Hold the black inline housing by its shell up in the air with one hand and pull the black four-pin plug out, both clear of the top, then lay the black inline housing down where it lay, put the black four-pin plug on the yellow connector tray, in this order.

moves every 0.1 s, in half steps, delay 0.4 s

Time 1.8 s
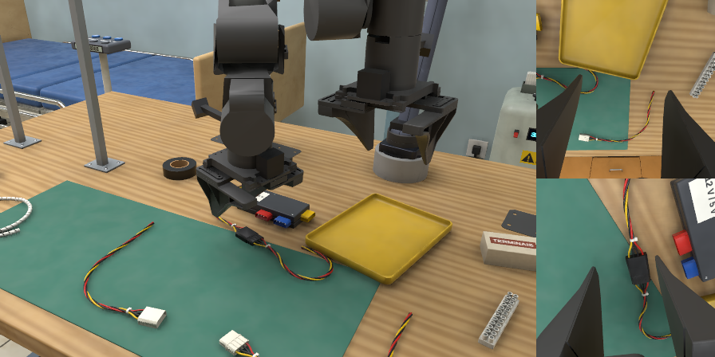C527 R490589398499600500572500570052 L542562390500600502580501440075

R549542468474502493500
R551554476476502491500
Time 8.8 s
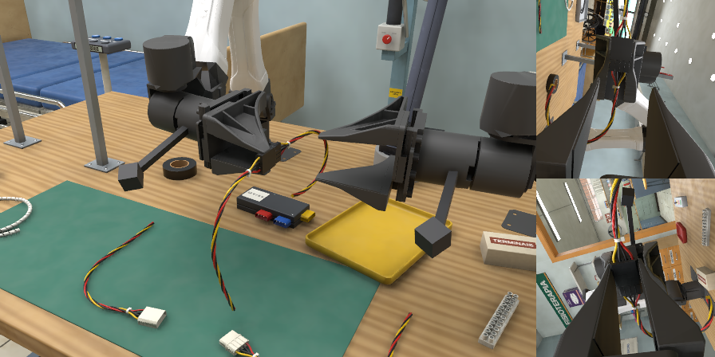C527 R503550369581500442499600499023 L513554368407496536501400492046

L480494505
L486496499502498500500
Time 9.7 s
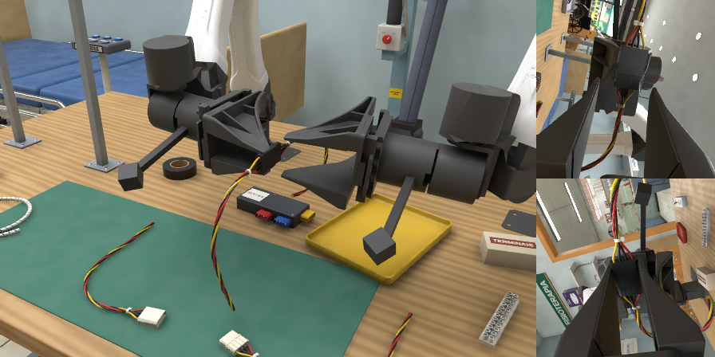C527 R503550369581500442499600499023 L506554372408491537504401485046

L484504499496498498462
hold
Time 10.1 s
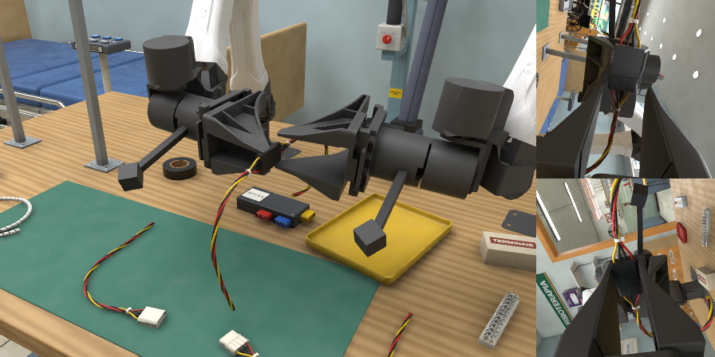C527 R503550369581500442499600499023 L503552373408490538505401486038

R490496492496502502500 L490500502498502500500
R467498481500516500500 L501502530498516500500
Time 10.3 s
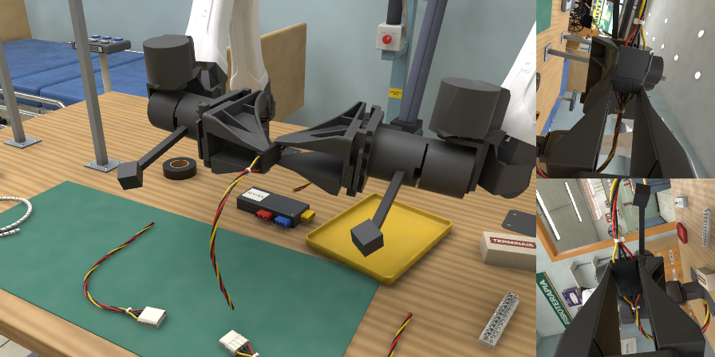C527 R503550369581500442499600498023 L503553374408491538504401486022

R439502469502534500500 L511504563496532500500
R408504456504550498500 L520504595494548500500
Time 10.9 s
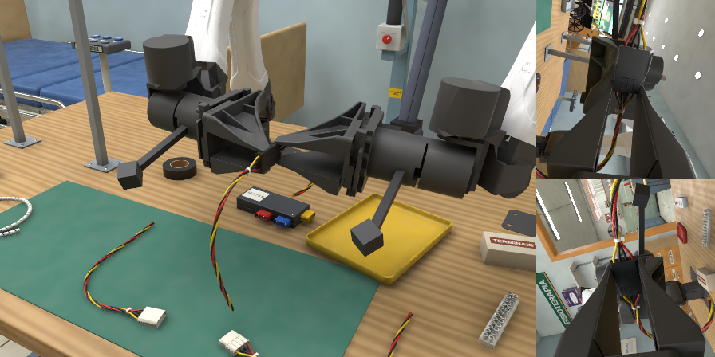C527 R502550369581500441499600499023 L503553374408491539504401487022

R297502425504604498500 L560508689486596501500
R289502423504608498500 L564508697484600501500
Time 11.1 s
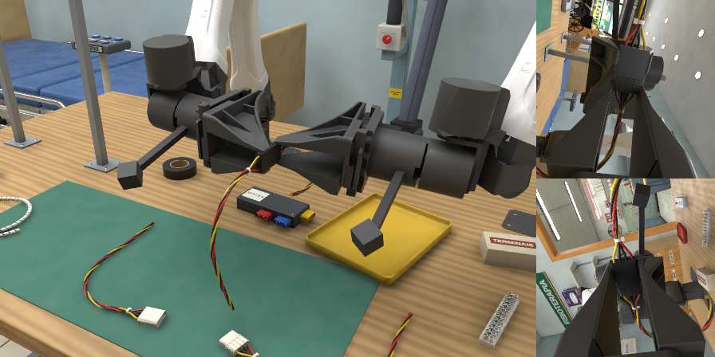C527 R502550369581500441499600499023 L503553374409491540504401486022

R283502423504610498500 L567508701484602501500
R279502422504612498500 L569510703484604501500
R277502422502614498500 L571510705484606501500
R275502424 L573510707482606501500
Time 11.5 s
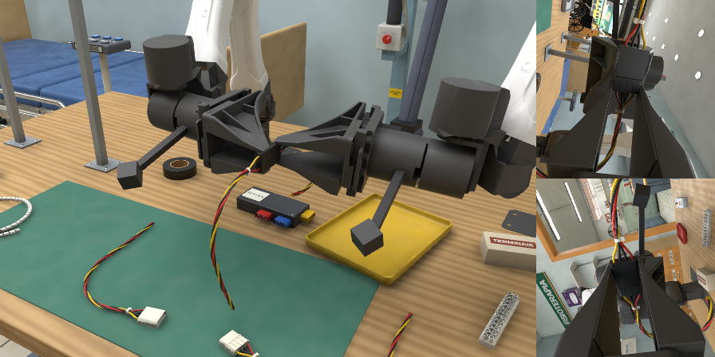C527 R501550369580500440499600499023 L503553375409490541504401486022

R336500453502580500500 L562504649486578501500
R427504477502538498500
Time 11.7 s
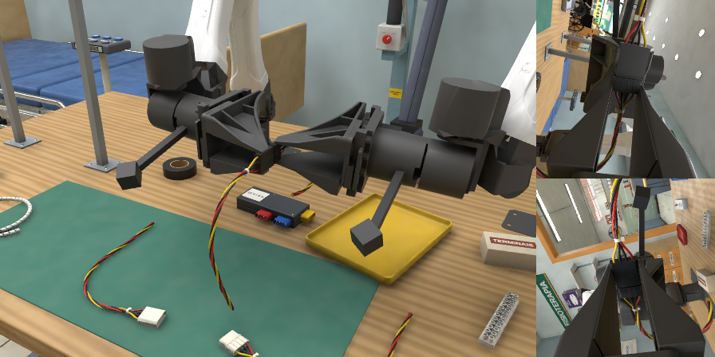C527 R500550368579500439499600499023 L503553376410490542504401486022

hold
L517488517
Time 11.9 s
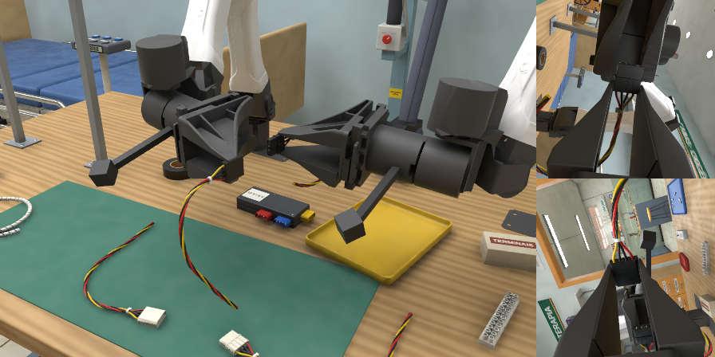C527 R481550362555500416499600500023 L508555394426493567499401489022

hold
hold
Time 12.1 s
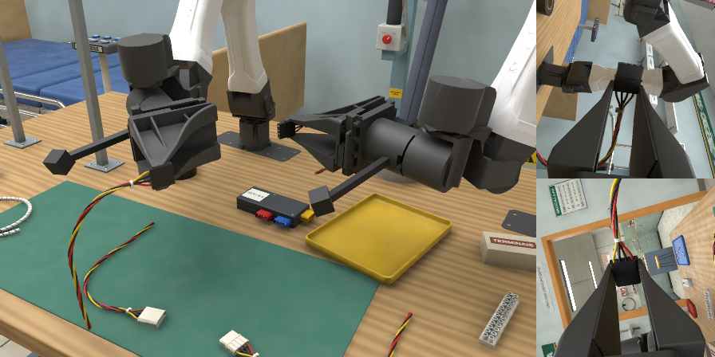C527 R474550360544500410499600500023 L510555400435495576497400491022

hold
hold
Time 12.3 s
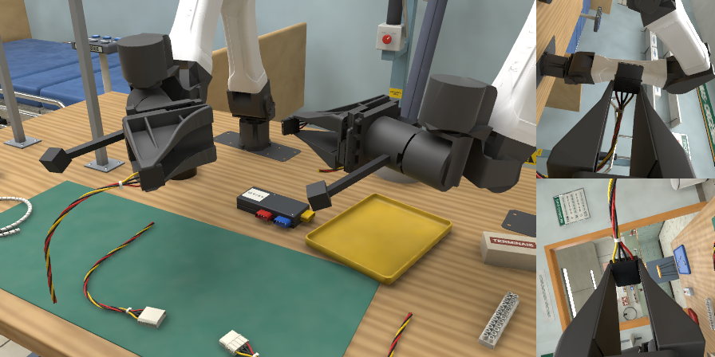C527 R473550360541500409499600500023 L511555401437495577498400492022

hold
hold
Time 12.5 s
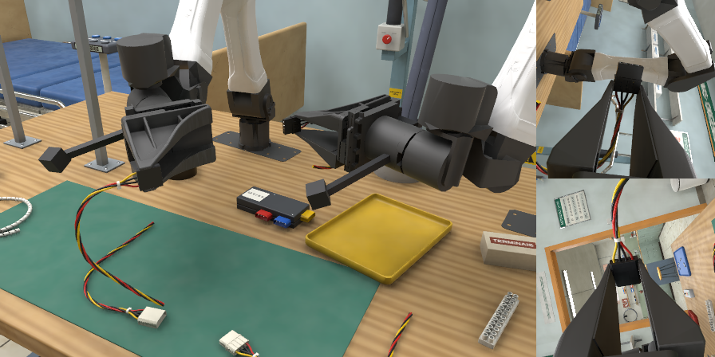C527 R473550360541500409499600500023 L511555401437495578498400492022

hold
hold
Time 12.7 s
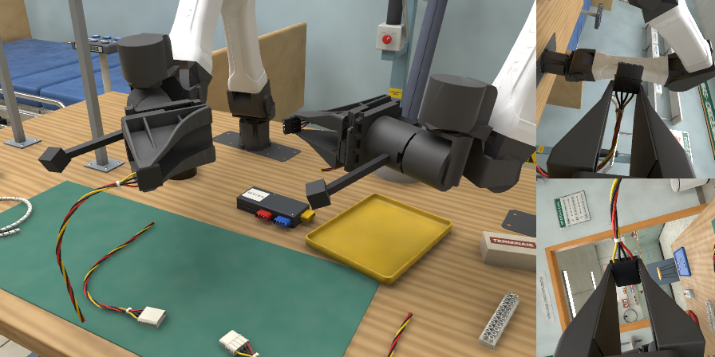C527 R473550360541500409499600500023 L511555401438495578498400492022

hold
hold
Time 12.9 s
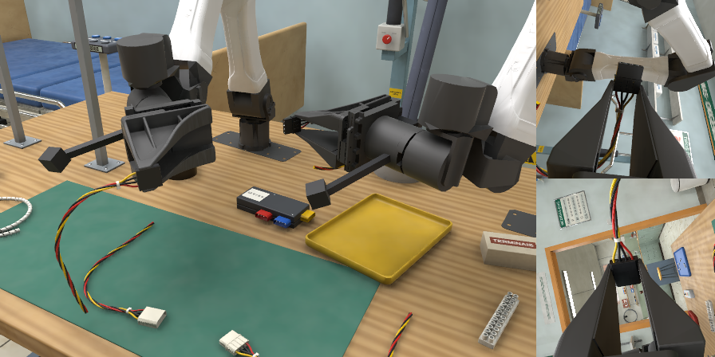C527 R473550360541500409499600500023 L511555401438495578498400492022

hold
hold
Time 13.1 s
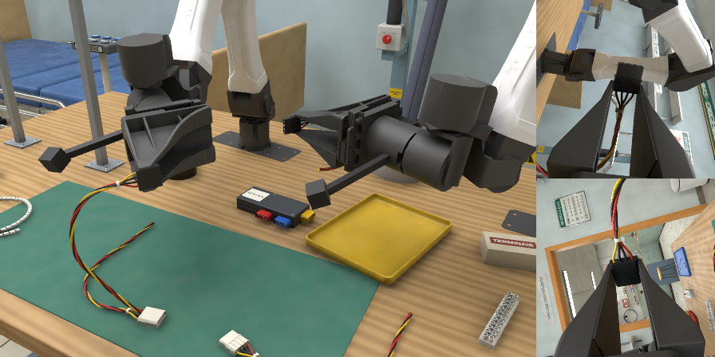C527 R473550360541500409499600500023 L511555401438495578498400492022

hold
hold
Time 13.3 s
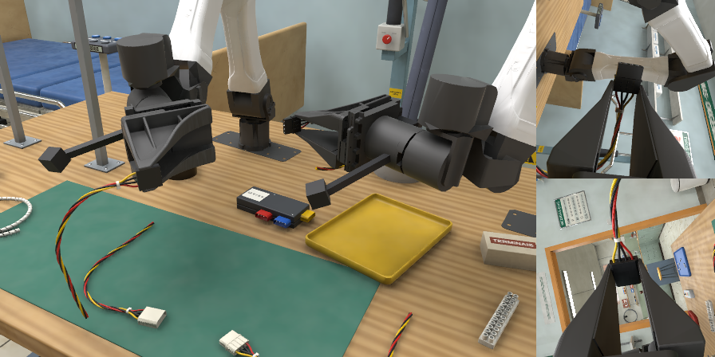C527 R473550360541500409499600500023 L511555401438495578498400492022

hold
hold
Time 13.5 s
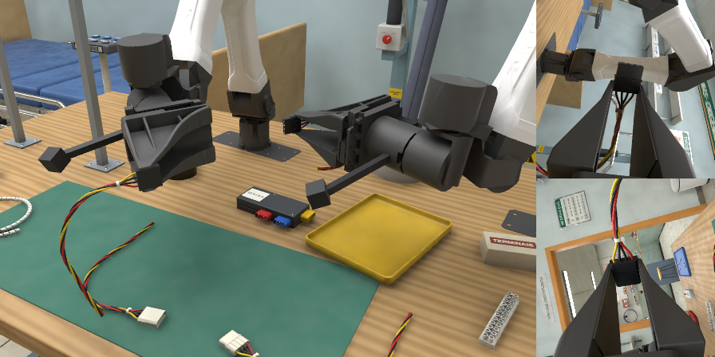C527 R473550360541500409499600500023 L511555401438495578498400492022

hold
hold
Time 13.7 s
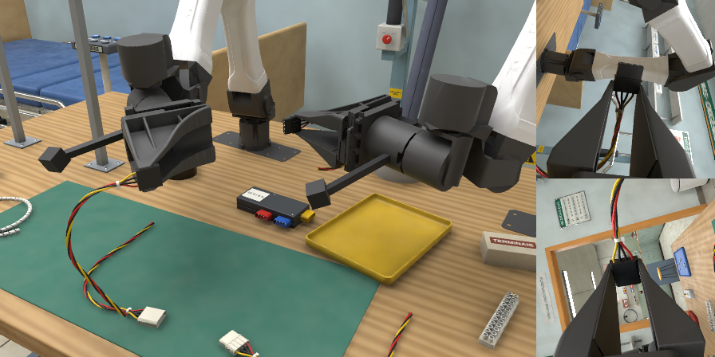C527 R473550360541500409499600500023 L511555401438495578498400492022

hold
hold
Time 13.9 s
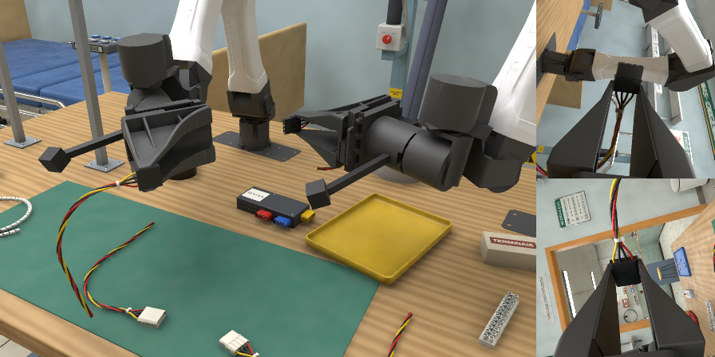C527 R473550360541500409499600500023 L512555401438495578498400492022

hold
hold
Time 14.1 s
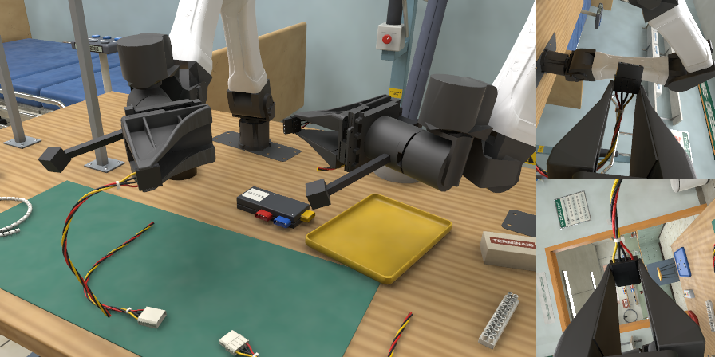C527 R473550360541500409499600500023 L512555401438495578498400492022

R494524498527508481500 L510496504502498498500
R497546512556516464500 L512504503505494488500
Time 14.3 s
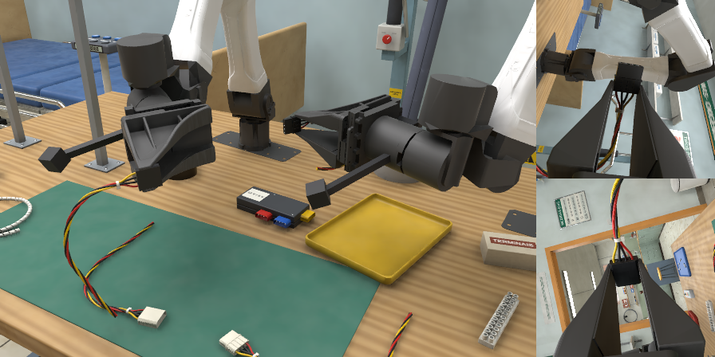C527 R473550360541500409499600500023 L512555401438495578498400492022

R504564546591524444500 L514512501509488478500
R518558589619534433500 L516520497511482468500
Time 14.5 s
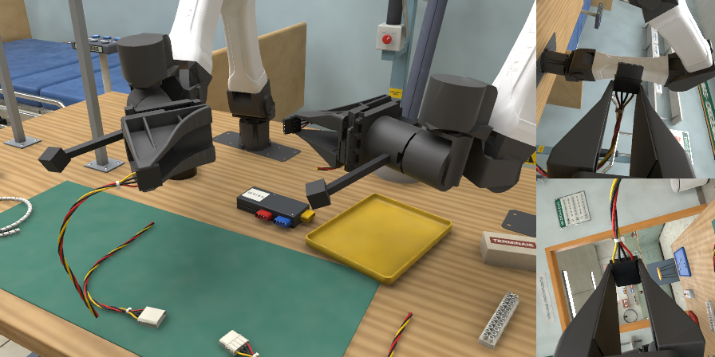C527 R473550360541500409499600500023 L512555401438495578498400492022

R532530634635544432500 L518532493512476456500
R541512670649552436500 L523542489512470444500
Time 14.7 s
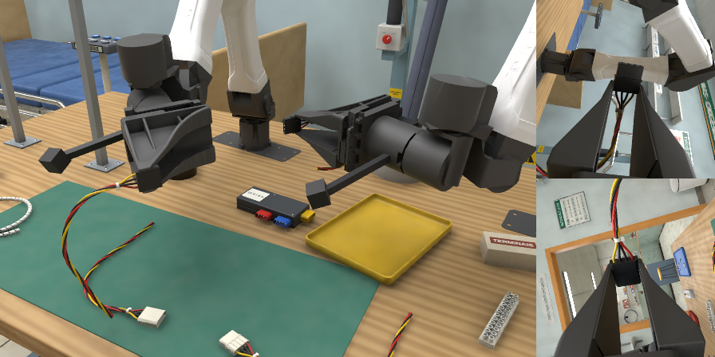C527 R472553360540504408503600506023 L512555401438495578497400492022

R543518700658560447500 L527542485509466434500
R544532724668564459500 L533538481503460426500
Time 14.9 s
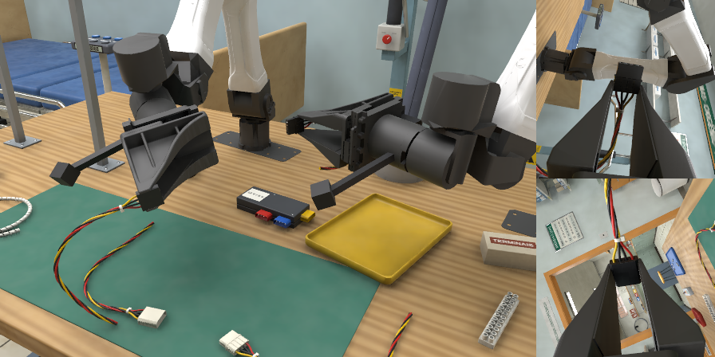C527 R472557363537519409516595527023 L513555401435497576493401490022

R542534738667568475500 L547540480498458418500
R540524736660568493500 L555536478488458411500
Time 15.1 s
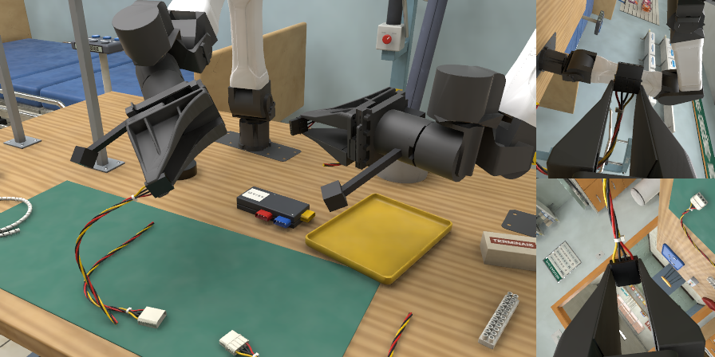C527 R474552368533535413531583546023 L514555401432500573487402487022

R535520706642566508500 L565534475478458411500
R532518676619560521500 L575538473470460407500
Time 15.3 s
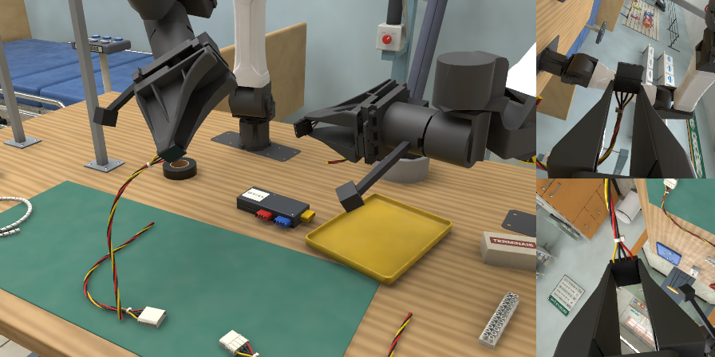C527 R477549376529555422545564562023 L516555400427507568476404484022

R533532660595550528500 L581552472462464402500
R534552642573540529500 L585558468454468400500
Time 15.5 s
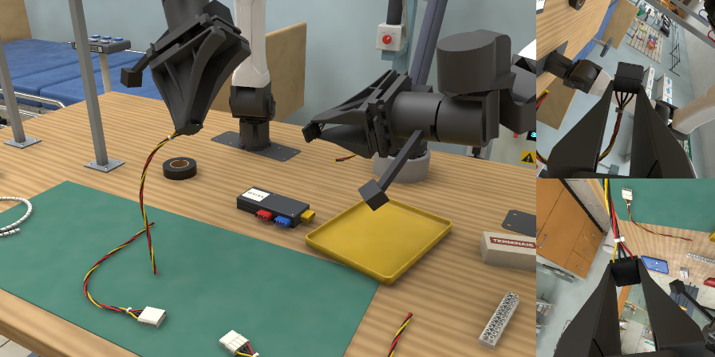C527 R481548388525575439556540573023 L518554399423518562464408482022

R534590590551528526500 L586552462446474402500
R531632531 L584546458438480403500
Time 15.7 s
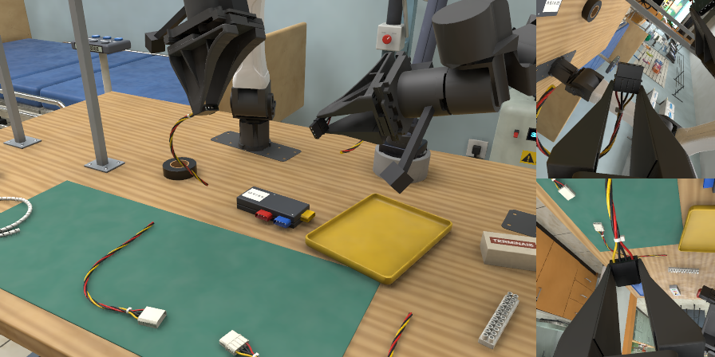C527 R485549397517590460564521574023 L520552398422532554452414482022

R525650483517512513500 L584540456432486407500
R519652439502506506500 L582528458426492411500
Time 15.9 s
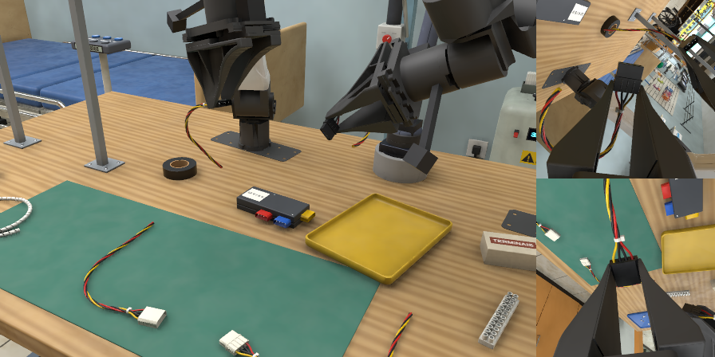C527 R488551406509597476568511572023 L523553398426549546439423485022

R516650419496504504500 L576518459423500419500
R516640417494502502500 L568510461423504425500
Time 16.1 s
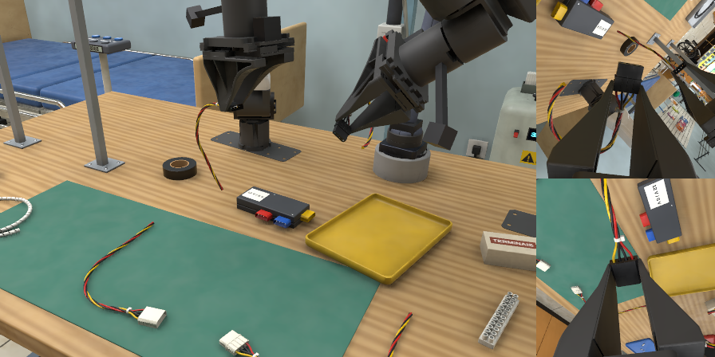C527 R491559413504599489571505571023 L526555396435567537426434489022

R515626425494500502500 L558508464429510433500
R515612431496500502500 L549506468434512441500
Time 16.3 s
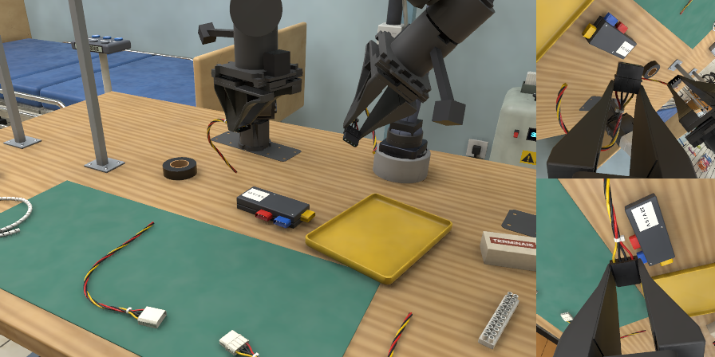C527 R493569412502600494572503570023 L529556395448582525415447496022

R513592434494500502500 L539502474442514449500
R511576438 L529500479448516460500
